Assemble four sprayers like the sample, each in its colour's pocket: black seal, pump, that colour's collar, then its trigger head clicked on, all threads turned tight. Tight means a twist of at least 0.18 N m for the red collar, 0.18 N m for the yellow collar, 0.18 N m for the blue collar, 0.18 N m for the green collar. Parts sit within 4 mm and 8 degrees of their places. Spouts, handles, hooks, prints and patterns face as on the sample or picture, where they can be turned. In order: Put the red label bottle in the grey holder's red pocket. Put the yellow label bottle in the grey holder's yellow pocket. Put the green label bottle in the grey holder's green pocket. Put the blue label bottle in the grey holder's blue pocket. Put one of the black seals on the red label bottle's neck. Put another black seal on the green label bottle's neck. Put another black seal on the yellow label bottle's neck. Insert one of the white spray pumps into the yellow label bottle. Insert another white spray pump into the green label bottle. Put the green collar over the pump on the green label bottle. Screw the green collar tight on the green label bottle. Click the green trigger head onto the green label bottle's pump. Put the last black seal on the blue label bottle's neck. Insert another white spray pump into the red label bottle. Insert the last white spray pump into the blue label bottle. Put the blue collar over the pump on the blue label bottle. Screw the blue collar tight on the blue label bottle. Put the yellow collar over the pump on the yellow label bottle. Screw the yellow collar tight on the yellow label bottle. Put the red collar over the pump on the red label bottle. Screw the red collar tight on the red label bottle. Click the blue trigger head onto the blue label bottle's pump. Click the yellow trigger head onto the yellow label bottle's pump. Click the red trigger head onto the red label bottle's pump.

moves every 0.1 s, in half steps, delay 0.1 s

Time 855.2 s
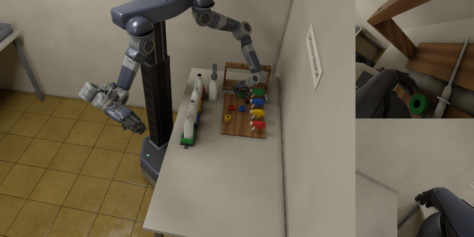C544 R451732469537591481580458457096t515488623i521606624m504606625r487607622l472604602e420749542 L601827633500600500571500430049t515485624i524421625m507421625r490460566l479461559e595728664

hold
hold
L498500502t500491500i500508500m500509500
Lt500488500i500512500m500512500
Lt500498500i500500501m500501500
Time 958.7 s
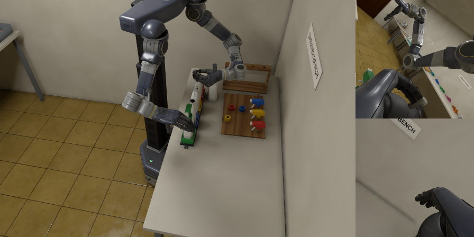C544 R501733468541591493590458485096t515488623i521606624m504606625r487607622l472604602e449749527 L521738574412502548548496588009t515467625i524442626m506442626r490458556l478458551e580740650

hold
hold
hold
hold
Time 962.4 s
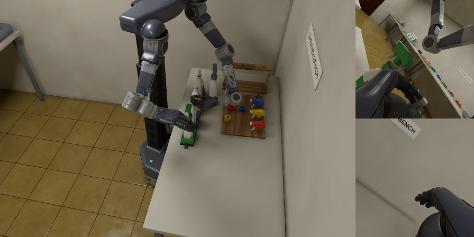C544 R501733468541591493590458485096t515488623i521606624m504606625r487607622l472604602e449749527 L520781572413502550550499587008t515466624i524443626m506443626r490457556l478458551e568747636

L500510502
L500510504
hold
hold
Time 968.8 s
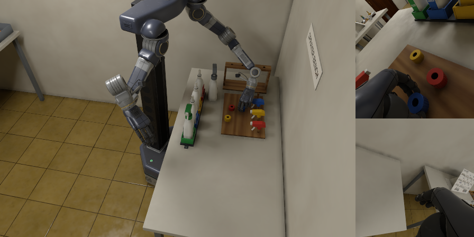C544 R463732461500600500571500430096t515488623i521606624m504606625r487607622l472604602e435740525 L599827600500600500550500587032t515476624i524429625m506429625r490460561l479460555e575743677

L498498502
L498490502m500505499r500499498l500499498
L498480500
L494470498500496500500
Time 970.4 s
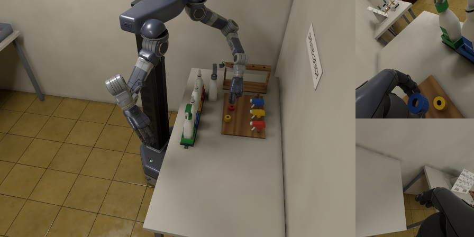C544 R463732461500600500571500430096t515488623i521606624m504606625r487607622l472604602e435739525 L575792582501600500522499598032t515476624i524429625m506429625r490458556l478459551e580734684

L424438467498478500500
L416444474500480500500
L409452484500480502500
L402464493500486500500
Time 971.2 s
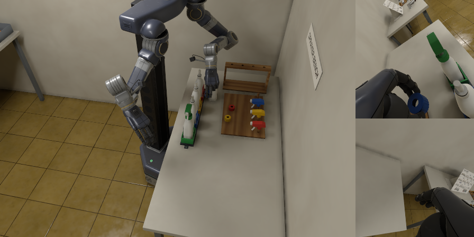C544 R463732461500600500571500430096t515488623i521606624m504606625r487607622l472604602e435740525 L537771573500600500499500600032t515476624i524429625m506429625r490458556l478459551e577744663

L428488503
L444496504
L458500503
L478500502
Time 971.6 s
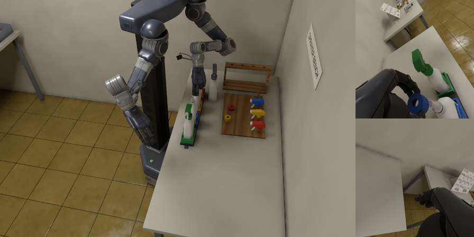C544 R463732461500600500571500430096t515488623i521606624m504606625r487607622l472604602e435740525 L521768573500600500499500600032t515476624i524429625m506429625r490458556l478459551e572747651

hold
hold
L500500504
hold
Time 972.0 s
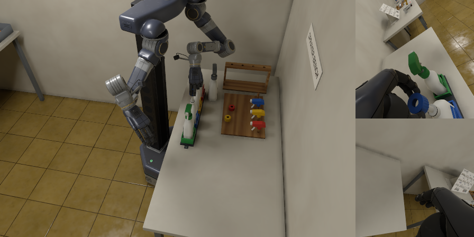C544 R463732461500600500571500430096t515488623i521606624m504606625r487607622l472604602e435740525 L518768573500600500499500600032t515476624i524429625m506429625r490458556l478459551e571748649

L498508504
L497524508502500500500
L499530508
L500524506e503500512
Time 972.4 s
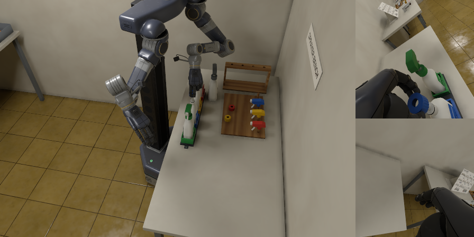C544 R463732461500600500571500430096t515488623i521606624m504606625r487607622l472604602e435740525 L518772574500600501499499600032t515476624i524429625m506429625r490458556l478459551e570749650

L498518504
L500512502
L500512502
L498514504
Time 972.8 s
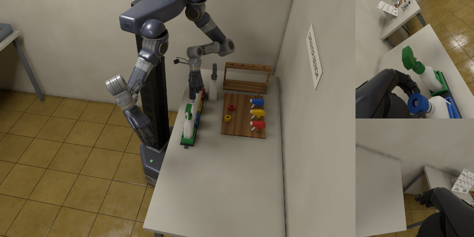C544 R463732461500600500571500430096t515488623i521606624m504606625r487607622l472604602e435740525 L518776574500600501499499600032t515476624i524429625m506429625r490458556l478459551e570749653

L498516504
L500522504
L500524502
L500524502
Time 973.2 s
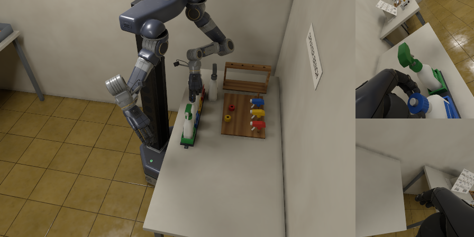C544 R463732461500600500571500430096t515488623i521606624m504606625r487607622l472604602e435740525 L517780574500600501499499600032t515476624i524429625m506429625r490458556l478459551e570749655

L500520502
L500518504
L500510504
hold
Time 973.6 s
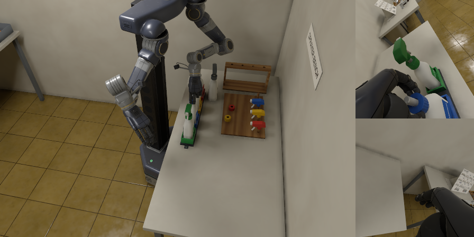C544 R463732461500600500571500430096t515488623i521606624m504606625r487607622l472604602e435740525 L518785574500600501499499600032t515476624i524429625m506429625r490458556l478459551e570750657

hold
L500500502498514500500t501488498i499506499r500499499
L500500502498532500500t501487497m500506498
L500502504500560500500
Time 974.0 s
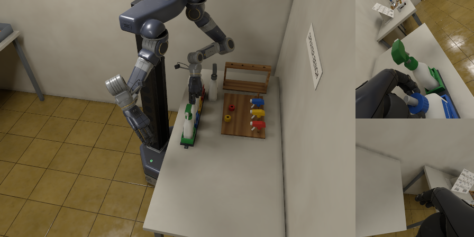C544 R463732461500600500571500430096t515488623i521606624m504606625r487607622l472604602e435740525 L518785574500600500507500600032t515476624i524429625m506429625r490457556l478459551e571749657

L500504504500582500500i499507498
L502504504500588502500
L502502502500584502500
L500502500500580500500
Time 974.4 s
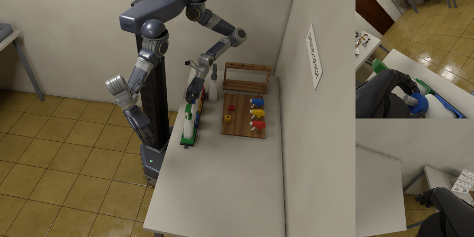C544 R463732461500600500571500430096t515488623i521606624m504606625r487607622l472604602e435740525 L518785574500600500562500579031t515476624i524430625m506429625r490457556l478459551e586731652

L500502502500578500500
L500502502500578500500
L498502502500586500500
L498500502500594502500
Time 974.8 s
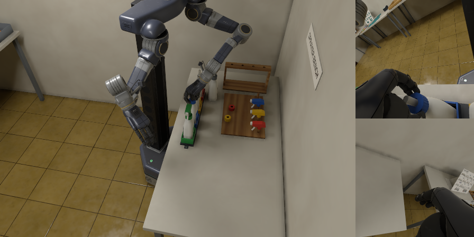C544 R463732461500600500571500430096t515488623i521606624m504606625r487607622l472604602e435740525 L518785574501600500595499531031t515476624i524430625m506429625r490457556l478459551e591718640

L498502504500600502500
L496502504500602500500e454490409
L496500504500602500500
L498500504500600500500e440478408
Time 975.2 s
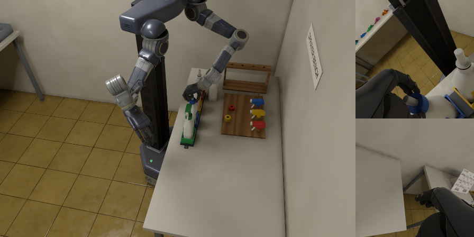C544 R463732461500600500571500430096t515488623i521606624m504606625r487607622l472604602e435740525 L518785573500600499594500466031t515476624i524430625m506429625r490457556l478459551e583718623

L498502504502600498500
L498502504500602498500e431476423
L498502504500602498500
L498502504500600498500e436476445
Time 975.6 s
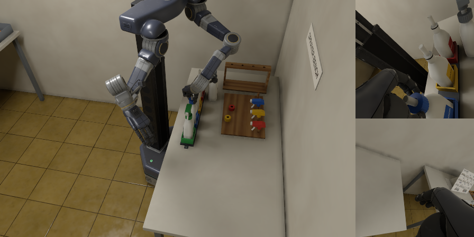C544 R463732461500600500571500430096t515488623i521606624m504606625r487607622l472604602e435740525 L518785573499600499536500407031t515476624i524430625m506429625r490457556l478459551e570713605

L498502504500600498500
L500502504500600498500e450474464
L500500504500586500500t499487497m500506499
L500500504500566500500
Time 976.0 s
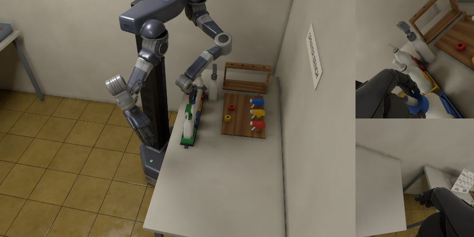C544 R463732461500600500571500430096t515488623i521606624m504606625r487607622l472604602e435740525 L517785573499600500463500407031t515476624i524429625m506429625r490457556l478459551e558708595

L500500504500538498500
L500502504500514498500
hold
hold
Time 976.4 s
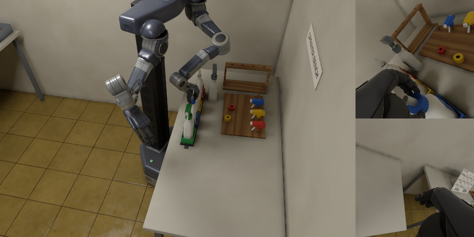C544 R463732461500600500571500430096t515488623i521606624m504606625r487607622l472604602e435740525 L517785573500600500442500419031t515476624i524430625m506429625r490457556l478459551e555706593

Lt500492499i500504500m500504499
Lt500499500i500501500m500501500
L498504502t500501500i500499500m500499500
L500504502498498500500t500502500i500497500m500497500
L500500502498486500500t500503500i500496500m500496500
L500496502498468500500t500505500i500495500m500494500r500501501l500501501e508502505
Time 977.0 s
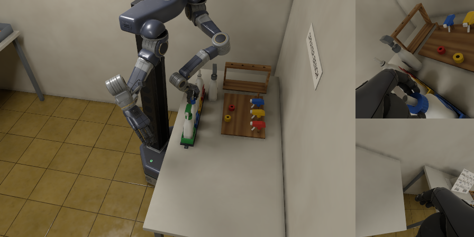C544 R463732461500600500571500430096t515488623i521606624m504606625r487607622l472604602e435740525 L517786573500600500443500418036t515478624i524427625m506427625r490457556l478459551e555706593

L502496504500438500500t500505500i500495500r500501502l500501504
L502498502500412500500i500498500r500502506l500501503e534522524
L500500502500400500500t500502500r500501504l501501506
L500500502500398500500r500503504e553522542
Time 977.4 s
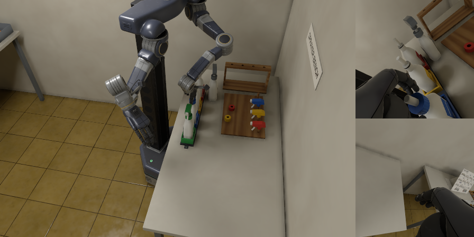C544 R463733461500600500571500430096t515488623i521606624m504606625r487607622l472604602e435740525 L518785573500600500492500400046t515483624i524422625m506422626r490459560l478460555e560709597

L502500504500398502500r500502503l501501504
L500498504498400502500r500501503e564522563
L500498504498400500500
L500500504500398500500i500499500r500500502e561522578
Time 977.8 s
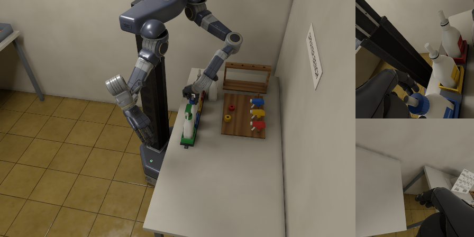C544 R463732461500600500571500430096t515488623i521606624m504606625r487607622l472604602e435740525 L518785573500600499565499424046t515484624i524423625m506422626r490461564l479461559e573714608

L500500504500398502500r500500502
L500498504500398500500r500499501e550518590
L500500504500398500500r500499501
L500500504500400502500e535502581
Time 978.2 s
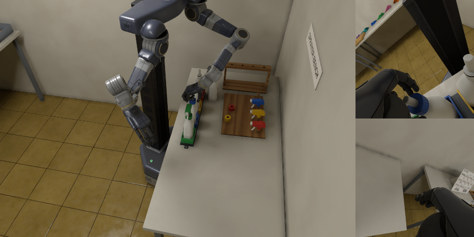C544 R463732461500600500571500430096t515488623i521606624m504606625r487607622l472604602e435740525 L518785573501600500600499492047t515484624i524422625m506422626r490460565l479461559e585719627

L498498504500410502500
L498498504500418500500e510514557
L498500504500420500500e496538556
L498500504500422500500
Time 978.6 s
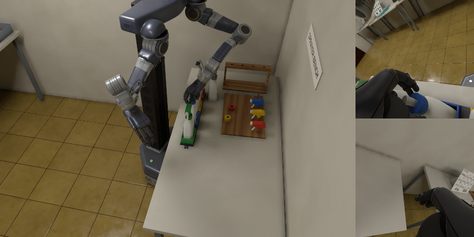C544 R463732461500600500571500430096t515488623i521606624m504606625r487607622l472604602e435740525 L518785574500600500583500556047t515484624i524422625m506422626r490460566l479461559e590721643

L498500502498422500500
L500498500498428500500
L500498500500440500500
L502500500500462498500
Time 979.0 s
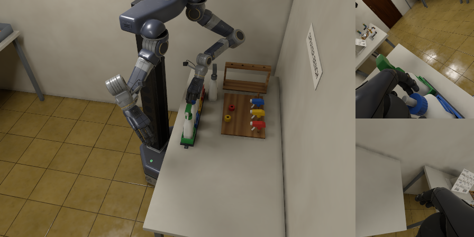C544 R463732461500600500571500430096t515488623i521606624m504606625r487607622l472604602e435740525 L517785574499600500541501591047t515484624i524422625m506422626r490460566l479461559e584735654

hold
L500500502
L500500504500500500500
hold
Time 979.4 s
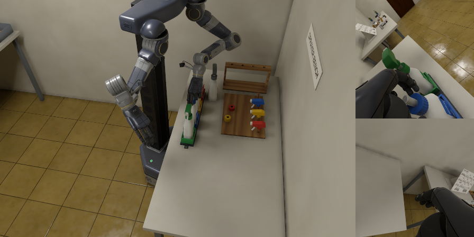C544 R463732461500600500571500430096t515488623i521606624m504606625r487607622l472604602e435740525 L518785574500600500530500595047t515484624i524422625m506422626r490460566l479461559e580740656

Lt500498500i500502500m500503500
Lt500489500i500511500m500511499
Lt500488500i500512500m500512500
Lt500489500i500511500m501511500
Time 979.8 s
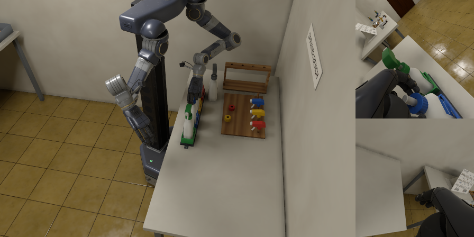C544 R463732461500600500571500430096t515488623i521606624m504606625r487607622l472604602e435740525 L518785574500600500530500595035t515478624i524428625m506428625r490460566l479461559e580740656

Lt500498499i499498500m500500499
Lt501492498i499499499m500502498r500500498l500500498
L500500502500502500500t502486496i499502499m500504497r500500497
L500500502500512500500t501488497m500506498l501500497
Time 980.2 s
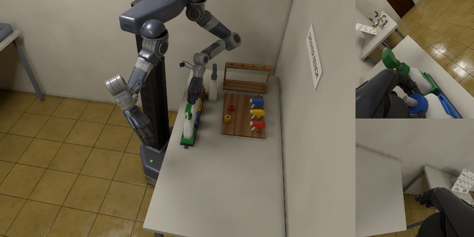C544 R463732461500600500571500430096t515488623i521606624m504606625r487607622l472604602e435740525 L518785574500600500530500595033t515477624i524429625m506428625r490460565l479461558e580740656

L500500502500526500500t501487497i499507498m500509497r500500497
L500500504500548500500i499508498m500510497r500500497l501499497
L500502504500568500500t500488498
L500500502500578500500t499487497i499506499m500508498r500500497l500500498
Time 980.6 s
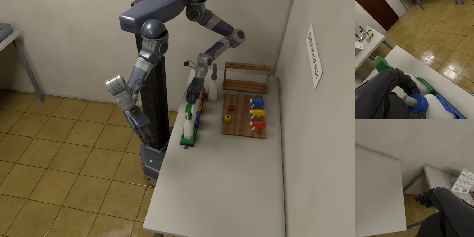C544 R463732461500600500571500430096t515488623i521606624m504606625r487607622l472604602e435740525 L518786574500600500555500583031t516476624i524430625m506429625r491460561l479460555e585733653

L500500500500578500500l500500498e522432443
L500500500500576500500r499500497l500500498
L500500502500582500500
L500500502500594502500
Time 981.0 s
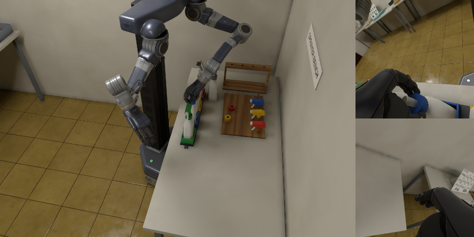C544 R463732461500600500571500430096t515488623i521606624m504606625r487607622l472604602e435739525 L518785574501600500592499538031t516476624i523430625m506429625r490460558l479460553e591718641

L498500502500602502500i500506499r500499499l500499499
L498500502500602500500e458490409
L498500502500602500500
L498500502500604500500i499505499r500498499l500499499e442480408
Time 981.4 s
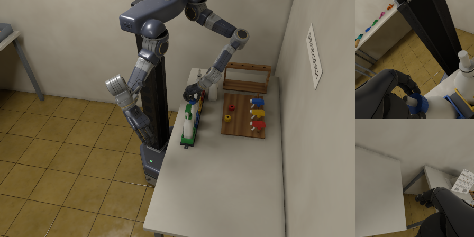C544 R463732461500600500571500430096t515488623i521606624m504606625r487607622l472604602e435740525 L518786573500600500593500464031t516476624i524430625m506429625r490460557l479459552e584718625

L498500504498604500500
L498500504498602498500e433476423
L498500504500602498500
L498500502500602498500e434474441
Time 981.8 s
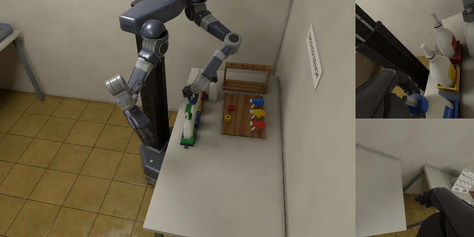C544 R463732461500600500571500430096t515488623i521606624m504606625r487607622l472604602e435740525 L518786573500600500540500409031t515476624i524430625m506429625r490458556l478458551e571714606

L500500502500602500500
L500500502500602500500e448472462
L498500504500588500500
L498500504498570500500
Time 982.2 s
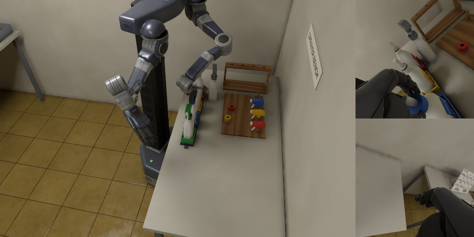C544 R463732461500600500571500430096t515488623i521606624m504606625r487607622l472604602e435740525 L517786573500600500465500406031t515476624i524430625m506429625r490458556l478458551e559708596

L500500504500544500500
hold
hold
L500500502498500500500t498487497r499499500
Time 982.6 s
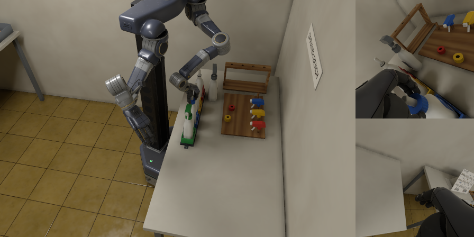C544 R463732461500600500571500430096t515488623i521606624m504606625r487607622l472604602e435740525 L518786573500600500442500419031t515476624i524430625m506429625r490458556l478458551e555706593

Lt499494499i500502500m500504499
L498502504t501500500i500499500m500499500r500501500
Lt501502500i500498500m500498500r501501500
L500502502500498500500t500503500i500497500m500497500
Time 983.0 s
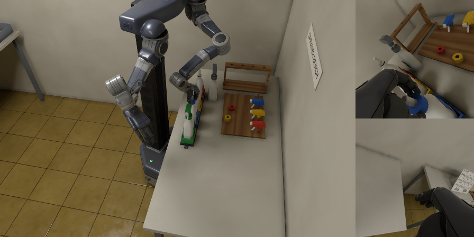C544 R463732461500600500571500430096t515488623i521606624m504606625r487607622l472604602e435740525 L517786573500600499442499419034t515478624i524429625m506428625r490458556l478458551e555706594

L500500502500486500500t500504500i500496500m500496500e498498498
L500496504500468500500t500505500i500495500m500495500r500501502l500501502
L502496502500438500500t500504500i500496500r499501504l500501503
L502498502500412500500l501502506e534522524
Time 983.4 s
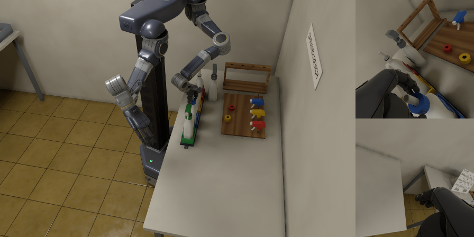C544 R463732461500600500571500430096t515488623i521606624m504606625r487607622l472604602e435740525 L517786573500600500457500410043t515482624i524424625m506423625r491459557l478459552e556706594

L500500504500402500500r500501506l500500504
L500498504498400500500i500499500l500500502e553522542
L500498504498398502500r500500504l500500502
L500498504498398502500r500500502e564522561
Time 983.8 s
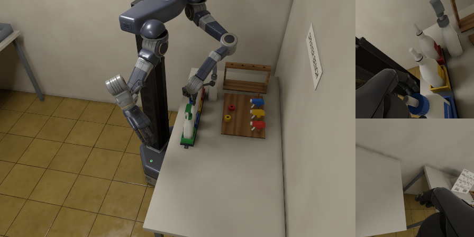C544 R463732461500600500571500430096t515488623i521606624m504606625r487607622l472604602e435740525 L518786573501600499531499405046t515484624i524423625m506422625r490460564l478460556e566712601

L500500504500398502500r500500502
L500500504500398500500l500500501e561522578
L500500504500400500500
L500498504500400502500l500500501e550516590
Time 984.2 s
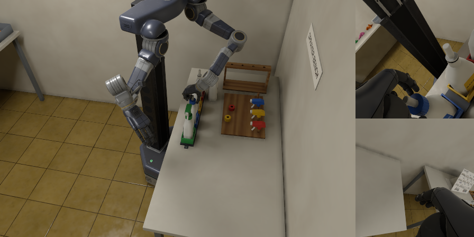C544 R463732461500600500571500430096t515488623i521606624m504606625r487607622l472604602e435740525 L518786573501600499589499454046t515484624i524422625m506422625r490460566l478460558e580717617

L500498504500398502500l501501501
L500500504500400500500e535502581
L498500504498408500500
L498500504498418500500e512512557
